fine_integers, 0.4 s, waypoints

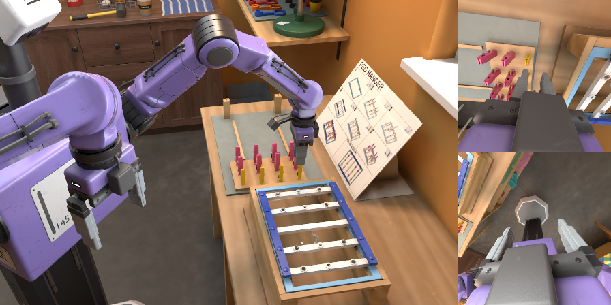R 345 -97 424, 0 0 -100, 0 -100 0, 94. L 404 557 125, 0 0 -100, 56 -83 0, 28. Base. Camera 752 -411 910, -42 68 -60, 86 51 -2
34545,-9689,42444,-31410,-1,-15,9400,40351,55662,12466,30054,9118,-45,2771,0,0,0

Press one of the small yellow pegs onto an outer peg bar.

34554,-9696,42425,-31416,0,-6,9400,40039,57963,10876,29688,10296,87,2771,-1,-1,0
